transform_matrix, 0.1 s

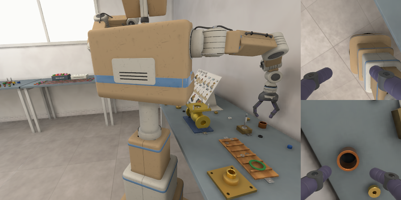R 375 -581 81, -1 1 -100, -10 100 1, 51, tips 0 -34 146, 0 33 146. L 342 223 361, 0 0 -100, 0 -100 0, 50, tips 0 33 146, 0 -33 147. Base. Camera -639 -312 504, 85 39 -34, 40 -91 -5
right matrix: -0.995 -0.098 -0.009 0.375 -0.098 0.995 0.011 -0.581 0.008 0.011 -1.000 0.081; gripper: 0.051; thumb: 0.000 -0.034 0.146; index: 0.000 0.033 0.146
left matrix: 1.000 0.000 -0.001 0.342 0.000 -1.000 0.001 0.223 -0.001 -0.001 -1.000 0.361; gripper: 0.050; thumb: 0.000 0.033 0.146; index: 0.000 -0.033 0.147
base: 0.000 0.000 0.000

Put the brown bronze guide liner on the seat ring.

right matrix: -0.997 -0.081 -0.006 0.377 -0.081 0.997 0.004 -0.587 0.005 0.005 -1.000 0.079
left matrix: 1.000 0.000 -0.002 0.342 0.000 -1.000 0.000 0.223 -0.002 0.000 -1.000 0.361; gripper: 0.049
